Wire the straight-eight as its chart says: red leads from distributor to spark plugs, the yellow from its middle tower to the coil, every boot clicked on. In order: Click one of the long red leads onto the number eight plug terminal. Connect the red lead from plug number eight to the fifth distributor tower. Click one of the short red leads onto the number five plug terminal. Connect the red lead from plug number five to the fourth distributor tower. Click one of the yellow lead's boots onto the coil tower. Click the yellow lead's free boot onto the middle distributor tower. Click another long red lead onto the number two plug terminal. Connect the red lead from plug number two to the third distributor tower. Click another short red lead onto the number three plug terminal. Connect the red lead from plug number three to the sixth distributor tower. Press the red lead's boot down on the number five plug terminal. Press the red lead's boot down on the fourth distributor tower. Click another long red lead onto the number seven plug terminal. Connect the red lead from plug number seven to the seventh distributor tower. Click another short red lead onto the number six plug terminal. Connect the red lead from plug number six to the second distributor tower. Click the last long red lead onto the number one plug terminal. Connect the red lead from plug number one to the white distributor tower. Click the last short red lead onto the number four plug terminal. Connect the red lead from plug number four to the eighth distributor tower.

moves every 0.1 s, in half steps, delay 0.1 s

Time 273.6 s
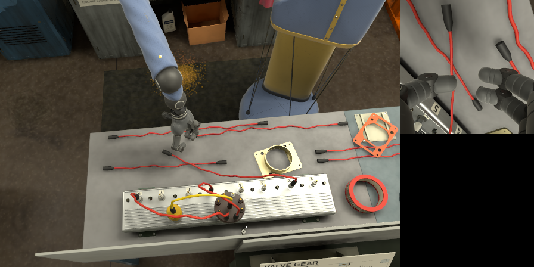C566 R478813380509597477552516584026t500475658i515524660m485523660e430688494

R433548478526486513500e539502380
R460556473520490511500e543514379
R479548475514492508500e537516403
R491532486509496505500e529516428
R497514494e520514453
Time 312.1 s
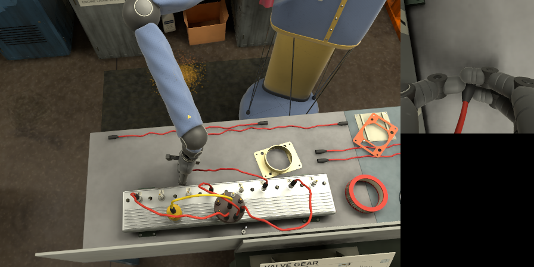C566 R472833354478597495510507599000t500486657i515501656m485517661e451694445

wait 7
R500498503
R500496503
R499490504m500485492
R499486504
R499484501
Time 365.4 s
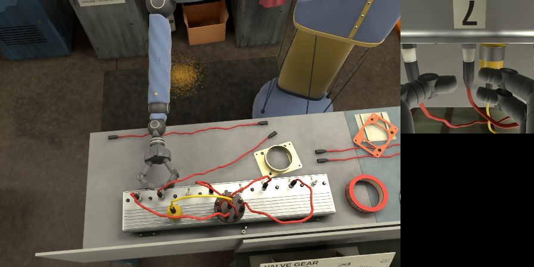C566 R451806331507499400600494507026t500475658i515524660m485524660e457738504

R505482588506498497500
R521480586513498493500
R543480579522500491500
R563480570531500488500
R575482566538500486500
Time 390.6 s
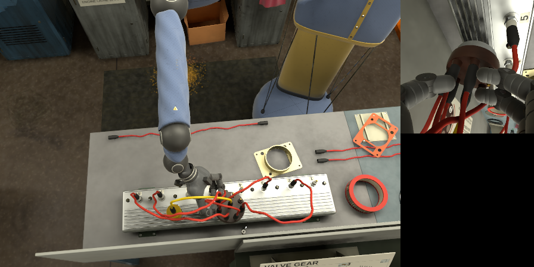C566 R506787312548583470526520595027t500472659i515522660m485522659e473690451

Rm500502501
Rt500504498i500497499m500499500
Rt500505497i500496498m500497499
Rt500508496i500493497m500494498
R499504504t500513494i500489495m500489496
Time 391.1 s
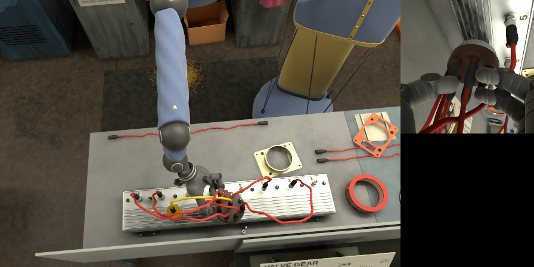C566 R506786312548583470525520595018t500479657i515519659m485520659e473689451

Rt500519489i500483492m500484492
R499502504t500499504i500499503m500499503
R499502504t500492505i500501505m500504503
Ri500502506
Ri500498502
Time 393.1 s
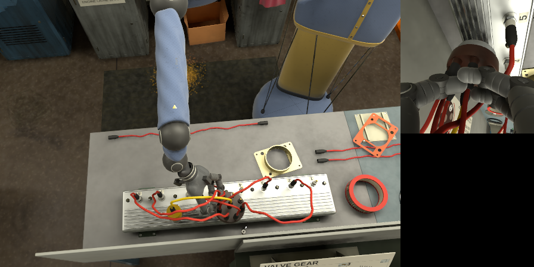C566 R506787312548583470525520595000t500488657i515496657m485516660e473690451

hold
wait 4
R499512504
R499516504
R499520504
R499524504
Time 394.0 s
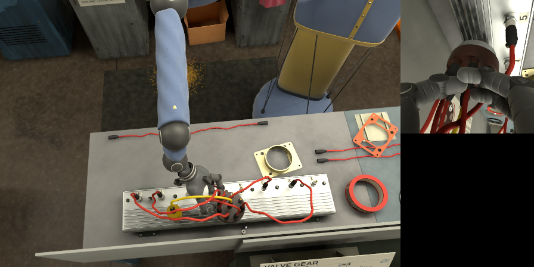C566 R506787312548582470525520595000t500488657i515496657m485516660e473690451

hold
hold
R499512504t500518487i500492493m500481490
R500502506t500506495i500506499m500491495
R500498506t500492500i500517501m500503499
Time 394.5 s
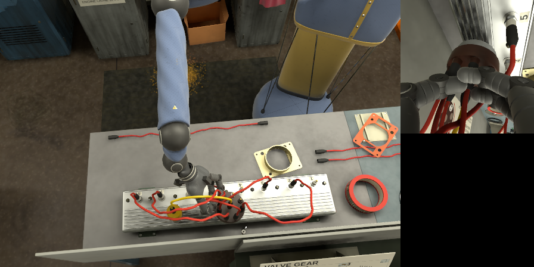C566 R506787312548582470526520595000t500488657i515496657m485516660e473690450

Rt500486503i500521503m500508501
R499492504t500484503i500519503m500510501
R497490506t500491502i500514503m500510502
R489494506t500498499m500508501
R476498508t500501499m500505501
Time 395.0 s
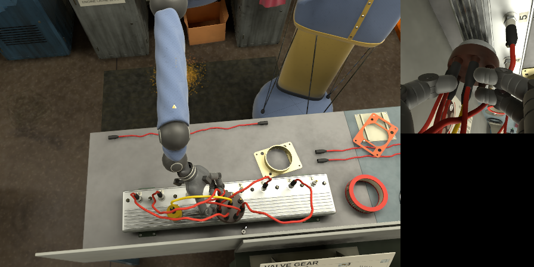C566 R506786312548583470526520595025t500474659i515519659m485523660e473689452

R465496511
R455492515i500501500
R445490520m500498500
R441488521m500497500
R450490518m500497500
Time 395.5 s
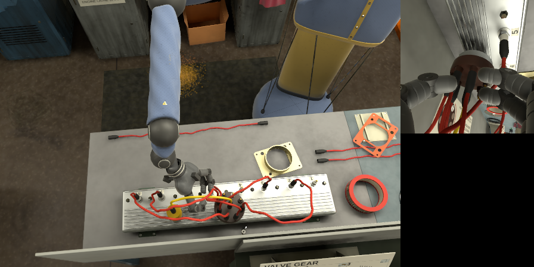C566 R496784315548583470526520595028t500475658i515523660m485527660e471688454

R466492515m500498500
R483496509
hold
hold
R499502518501500501500
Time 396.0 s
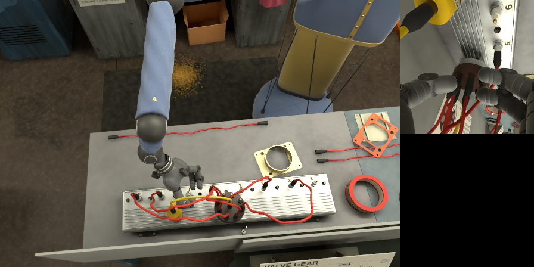C566 R488782318548583470526520595026t500475658i515524660m485524660e471686456

R497502538502500504500
R492502567504498507500
R491502588506498508500
R490504601506498511500e481482543
R490506606507496513500e481482546
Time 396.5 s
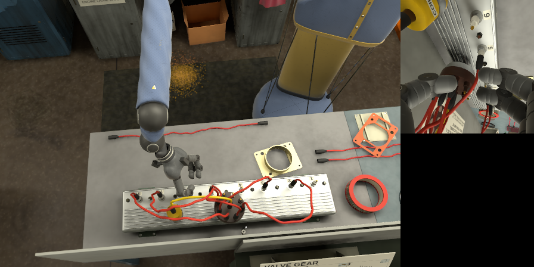C566 R487782330544586472524519595026t500475658i515524660m485524660e465684467

R503504599507494513500e488488533
R519510587509494511500e494488521
R547514569509496511500e500494503
R571516553507494513500
R589518543507494513500
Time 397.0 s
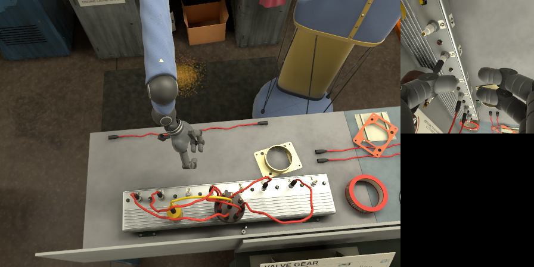C566 R491785355534592479519515597026t500475658i515524660m485524660e459680484

R596518536507494513500
R600520534507494513500
R599520535507494510500e524492440
R599518535507492510500
R599516535506492511500
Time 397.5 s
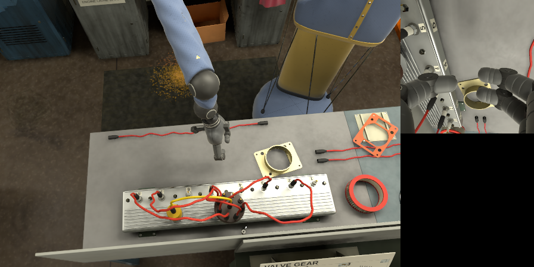C566 R517791365523596486512511599026t500475658i515524660m485524660e461678478

R600520537507494510500
R600520534507494510500e541496415
R598520527507494510500e550492407
R600522523507494510500
R599526514509494508500
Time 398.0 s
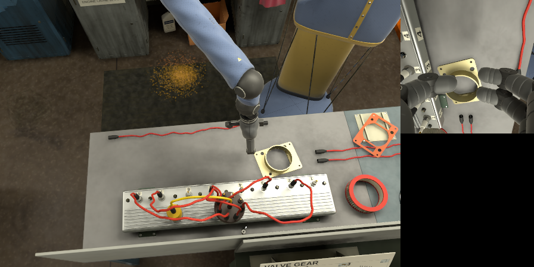C566 R545796373513599493505506600026t500475658i515524660m485524660e469675461

R598528504510494507500
R600530499511496505500e584512384
R602530494511496505500
R600528490510496504500
R599530492510496504500
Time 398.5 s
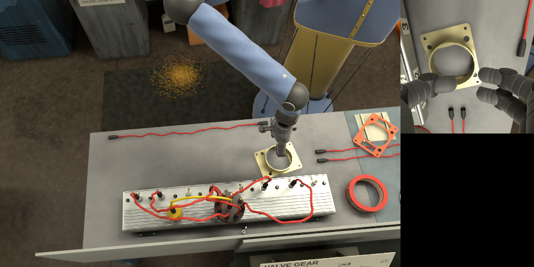C566 R573804374506600504500496600026t500475658i515524660m485524660e488676434

R599532494510496504500e601524405
R599530492510496504500
R602530491510496504500
R600532493510496504500
R597532493510496504500
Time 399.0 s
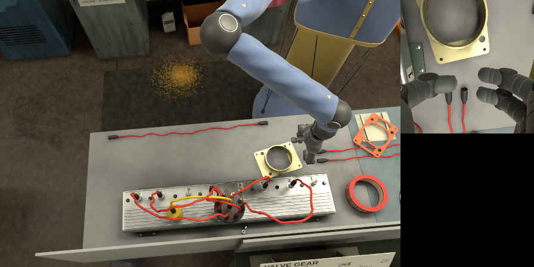C566 R601812371502599514497486599026t500475658i515524660m485524660e514682410

R597534490509496503500
R587540489507496501500e612542446
R576542489506498500500
R555534491503498500500
R534522496
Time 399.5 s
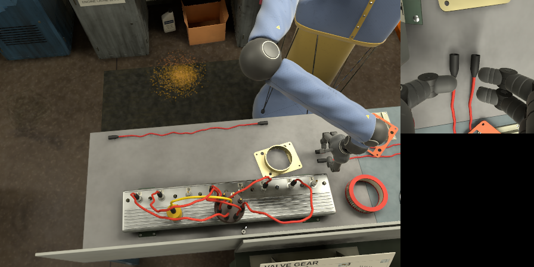C566 R627823367498597523494477597026t500475658i515524660m485524660e541692396

R514508500
R503502503
hold
hold
R487508499501500499500
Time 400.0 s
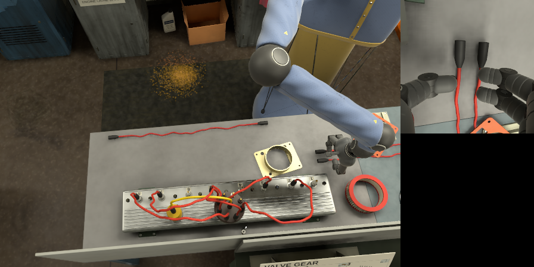C566 R631826366498597524493476597026t500475658i515524660m485524660e546694394

R476518494
R469526492
R467528491
R479530496
R492532503497498500500
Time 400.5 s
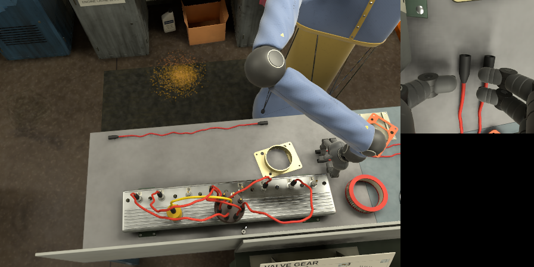C566 R626831364499597525493475597026t500475658i515524660m485524660e543697395

R499524499492498500500
R500512492487500499500
R500506489484500499500
R501506487484500499500
R501506484484500499500t500499501
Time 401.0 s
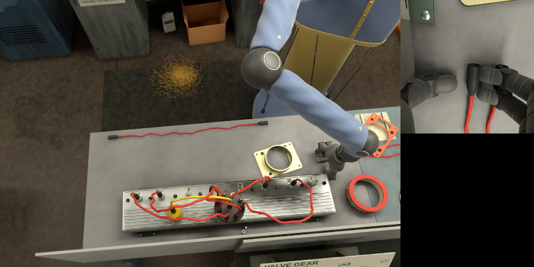C566 R625836362499599516492483598026t500476658i515525660m485524660e541700395

R501506484484500499500
R501504487486500498500
R501502490487500499500
R500502497493500499500
Rt500498501
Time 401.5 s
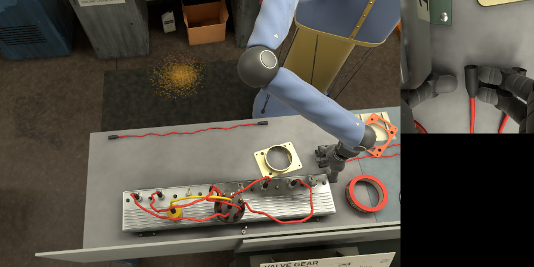C566 R625837357499600503492497600025t500476658i515524660m485524660e539699396

R500500503499500499500
hold
Rt500498502
Rt500503501i500496500m500496500
R497504503t500504501i500495500m500495500
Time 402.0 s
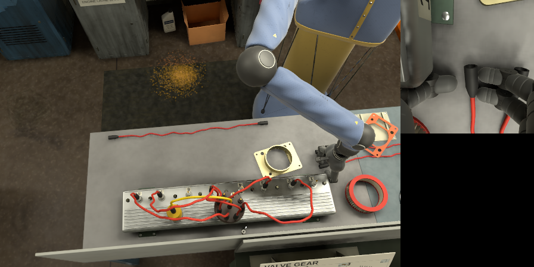C566 R625837357500600502492498600026t500475658i515524660m485524660e538699397

R496508507497498500500t500504500i500495500m500495500
R496508507t500503500i500495500m500495500
Rt500502500i500495500m500495500
Rt500502500i500496500m500495500
Rt500498501i500496501m500499501
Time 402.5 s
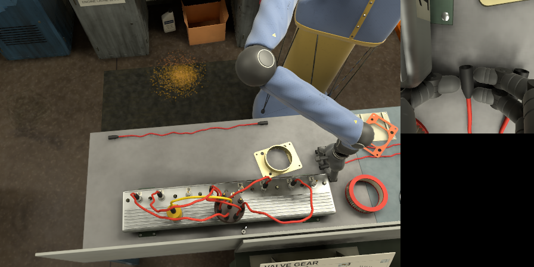C566 R625838357500600500491500600015t500480658i515517660m485517660e537699397

Rt500502499i500498499m500498499
Rt500511494i500491495m500491495
R499502504t500520488i500485491m500484491
R500498503t500521487i500483490m500483490
R501496499500506500500t500521488i500482491m500482491e515504492
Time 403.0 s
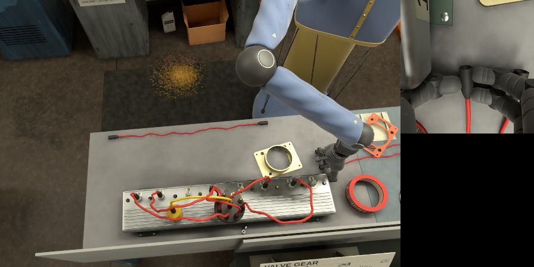C566 R625838357500600500491500600010t500482656i515514658m485515658e537700397

R507494496500514500500
R511492491500520500500
R512492487499524501500t500521487i500481490m500481490
R512494487499526501500
R514494488500526500500
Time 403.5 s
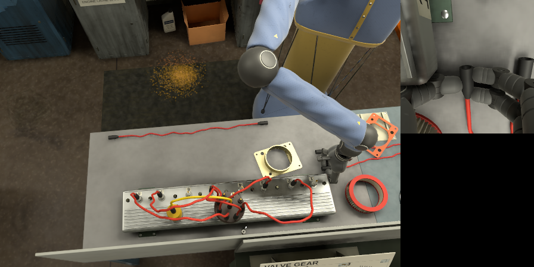C566 R627836355500600500506500600009t500483657i515514659m485515659e539700396

R511494491500522500500
R507496493499516499500
R504498496499510499500
hold
hold
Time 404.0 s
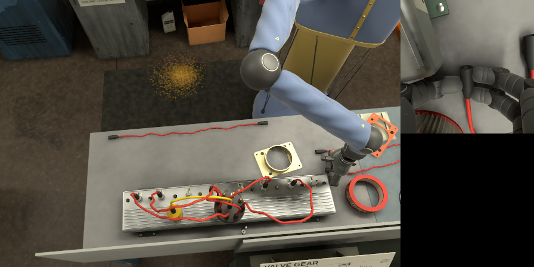C566 R630835352500600500524500597009t500483657i515514659m485515659e541702395

hold
R499484504
R497464503499498501500
R496438502497496500500
R496416504497494500500e501448501
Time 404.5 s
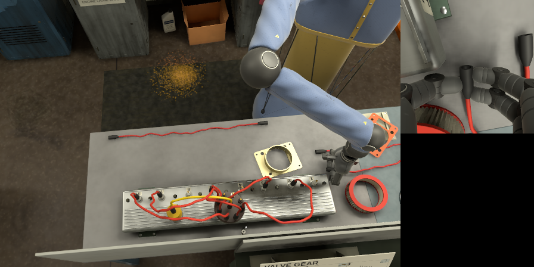C566 R630830352500600499523501597009t500483657i515514659m485515659e540700396

R492402506496494502500e503436503
R493398504496494502500e500436506
R494396503497494500500
R493394504497494500500
R494394503497494500500
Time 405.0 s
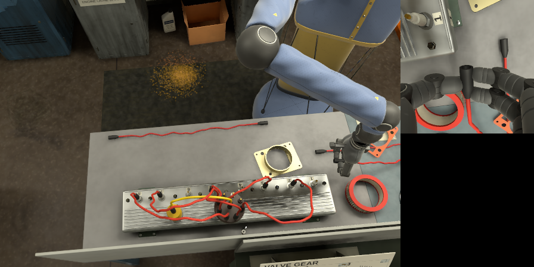C566 R629805352500600495518505598009t500483657i515514659m485515659e536680399

R494396503499494501500
R494394503497492503500e507434513
R493394504496494502500e508434515
R495396506497494500500e505440518
R496396504497494500500
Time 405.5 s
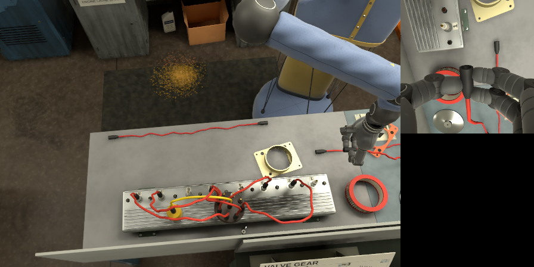C566 R627773352499600491511509599009t500483657i515514659m485515659e533660405

R493394502496494502500
R493396504497494503500
R493396504499494501500
R494394503497494500500e512444522
R494394503496494502500
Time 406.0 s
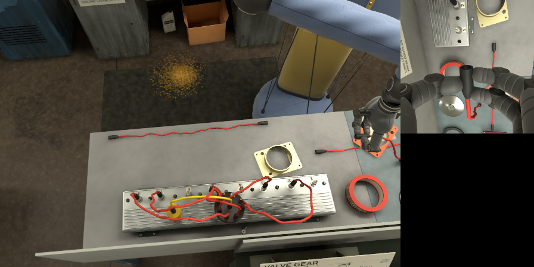C566 R626743353499599488505512599009t500483657i515514659m485515659e531642414

R495396506496494502500
R492398506496494502500
R486402506496494502500e513448527
R475416512496494502500e512434542
R464430518e509422558
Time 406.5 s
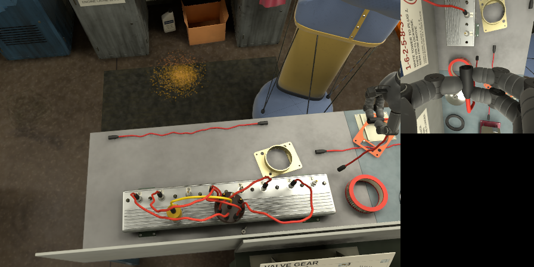C566 R623715353498599483498517599009t500483657i515514659m485515659e531625424

R446448526497500500500e496426568
R430464530497500500500e485436574
R415482538497502500500e475446579
R405492539497502500500e457474569
R402498542497502500500e439504553
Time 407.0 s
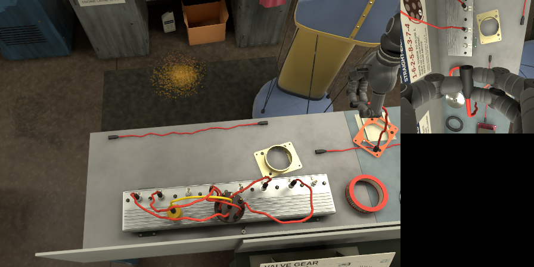C566 R605705361497598480498520598009t500483657i515514659m485515659e525603449

R399502542497504500500e432518546
R401500544497504500500e435520546
R404500544497504500500e436522547
R404500544497504500500e441524548
R404502544497504500500e442528550
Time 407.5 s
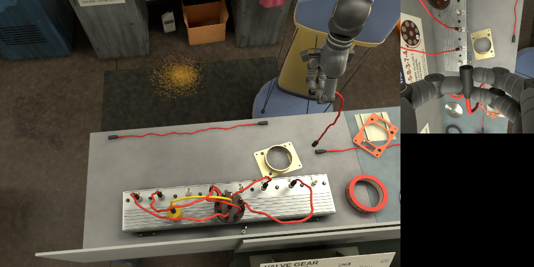C566 R578705372497597477501523597009t500483657i515514659m485515659e504606469

R402504542e442532550
R399508542499504501500e445534550
R402510542497504500500e449534551
R404512544497504500500e452538551
R404512544499504501500e455540548
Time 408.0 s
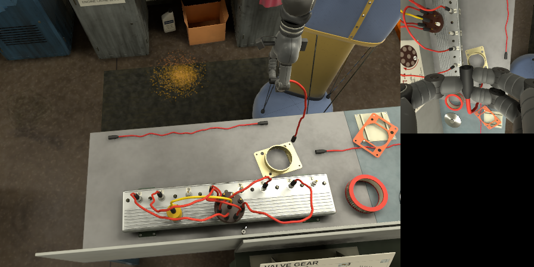C566 R551707383497597474504526596009t500483657i515514659m485515659e486614490

R401514541499504501500e456542549
R404514541500504500500e457544548
R404514541500504500500e460546548
R408514539499504501500e466544545
R418512538499504501500e471540539
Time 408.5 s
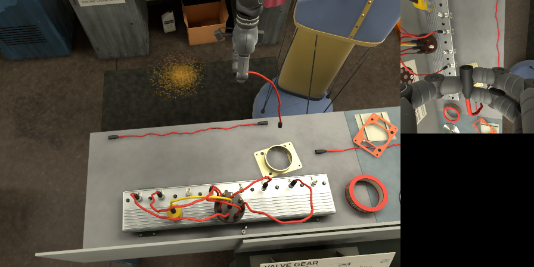C566 R524711394496596473507527596009t500483657i515514659m485515659e472627511

R439508530499504501500e482528522
R461504518e492514506
R482502508
hold
hold
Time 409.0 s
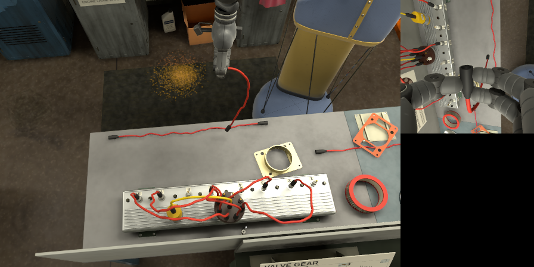C566 R512713399495596472509528595009t500483657i515514659m485515659e466635522

hold
hold
hold
hold
R499498504
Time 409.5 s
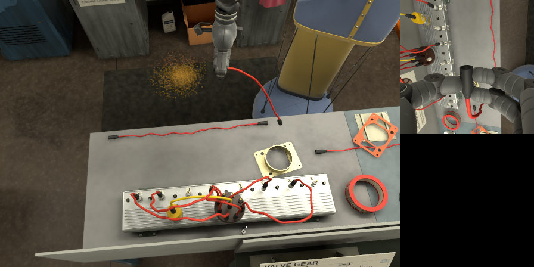C566 R512713399495596472509528596009t500483657i515514659m485515659e466635522

hold
hold
hold
hold
hold
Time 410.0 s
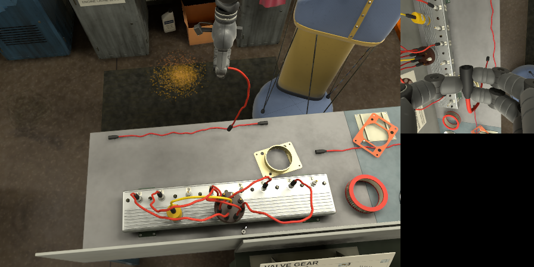C566 R512713399495596472509528596009t500483657i515514659m485515659e467635522

hold
hold
hold
hold
hold
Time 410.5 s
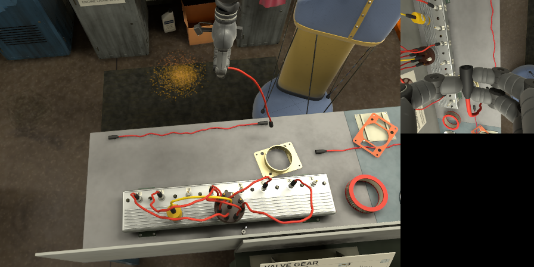C566 R512713399495596472509528596009t500483657i515514659m485515659e467635522

hold
hold
hold
hold
hold
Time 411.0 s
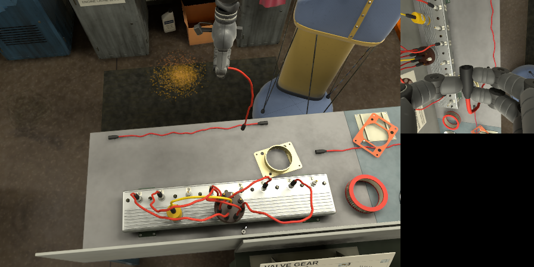C566 R512713399495596472509528596009t500483657i515514659m485515659e467635522

hold
hold
hold
hold
hold
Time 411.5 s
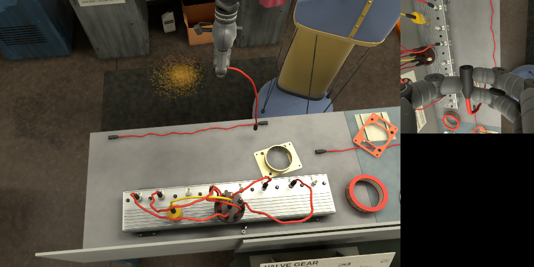C566 R512713399495596472509528596009t500483657i515514659m485515659e467635522

hold
hold
hold
hold
hold
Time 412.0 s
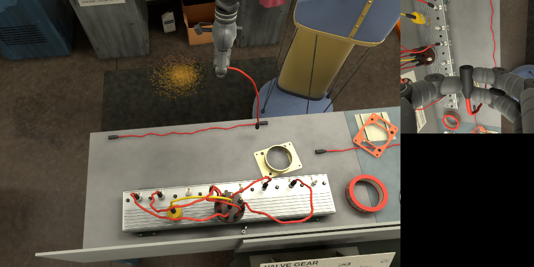C566 R512713399495596472509528596009t500483657i515514659m485515659e467635522

hold
hold
hold
hold
hold
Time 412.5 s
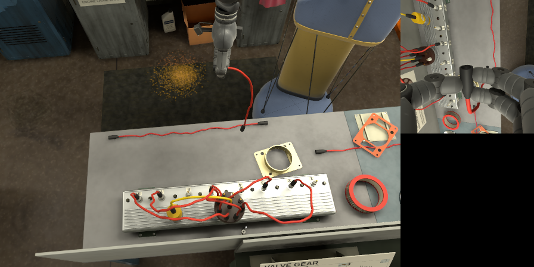C566 R512713399495596472509528596009t500483657i515514659m485515659e467635522

hold
hold
hold
hold
hold
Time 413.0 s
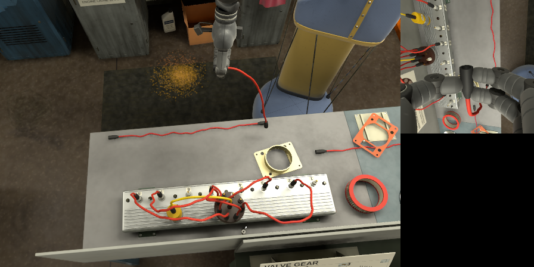C566 R512713399495596472509528596009t500483657i515514659m485515659e467635522

hold
hold
hold
hold
hold
